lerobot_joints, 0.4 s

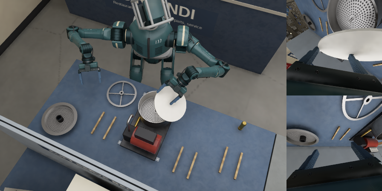R joints 140 93 -113 132 -94 74 -151, 413 -336 206, 66 14 -74, -22 98 -1, 104. L joints 78 54 -48 111 -87 71 -138, 498 139 255, 46 -64 -62, 39 77 -50, 96. Torso joints 334. Base. Camera 1179 152 1509, -47 -10 -88, -13 99 -4
{"right_j1.pos": 139.6, "right_j2.pos": 93.1, "right_j3.pos": -113.0, "right_j4.pos": 131.8, "right_j5.pos": -94.0, "right_j6.pos": 73.7, "right_j7.pos": -151.5, "right_grip.pos": 95, "left_j1.pos": 77.7, "left_j2.pos": 53.5, "left_j3.pos": -48.0, "left_j4.pos": 110.9, "left_j5.pos": -86.9, "left_j6.pos": 70.5, "left_j7.pos": -138.4, "left_grip.pos": 87, "t1.pos": 334.4, "forward.pos": 0.0, "left.pos": 0.0, "turn_left.pos": 0.0}

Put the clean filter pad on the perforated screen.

{"right_j1.pos": 139.4, "right_j2.pos": 93.2, "right_j3.pos": -113.2, "right_j4.pos": 131.9, "right_j5.pos": -94.3, "right_j6.pos": 73.5, "right_j7.pos": -151.4, "right_grip.pos": 95, "left_j1.pos": 73.0, "left_j2.pos": 46.1, "left_j3.pos": -47.1, "left_j4.pos": 109.3, "left_j5.pos": -79.6, "left_j6.pos": 66.2, "left_j7.pos": -140.4, "left_grip.pos": 73, "t1.pos": 336.6, "forward.pos": -0.1, "left.pos": 0.1, "turn_left.pos": 0.0}
